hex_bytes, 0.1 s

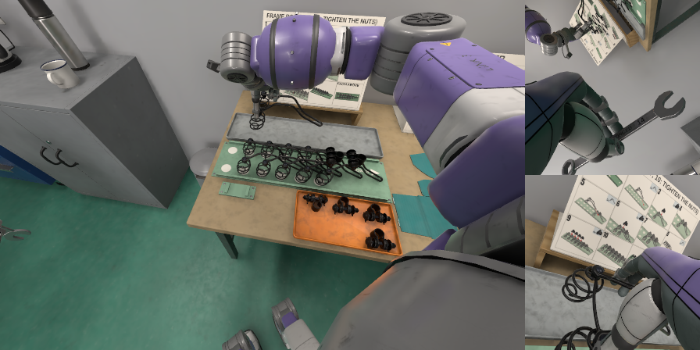R 9 353 513, 6 99 10, 55 -12 83, 83, tips 15 -4 125, 23 99 125, 6 89 125, -10 43 56. L -509 319 122, -50 0 87, -87 -1 -50, 7, tips 14 -37 125, 22 -59 126, 4 -60 126, -10 -41 66. Base. Head -30 55. Camera 560, 0 82 58, 100 0 0

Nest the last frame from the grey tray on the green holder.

8D37287EB8008008004B0800800800800800800800800800800800800800800800800800800FFF800800800800800800800800800800800800800800800800800
